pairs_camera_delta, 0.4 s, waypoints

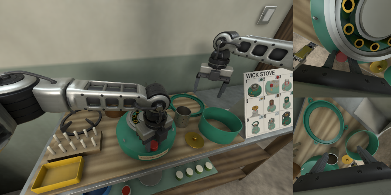R 275 -25 504, 0 82 58, 89 26 -36, 90. L 25 172 404, 0 82 58, 84 -31 45, 39. Base. Camera 453, 0 -82 -58

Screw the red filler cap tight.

R: position x=+0 y=+0 z=+0 | L: position x=+0 y=+0 z=+0 rotation rx=-0.1 ry=-4.5 rz=-3.0 grip=-13 | base forward=+0 left=+0 turn_left=+0.0
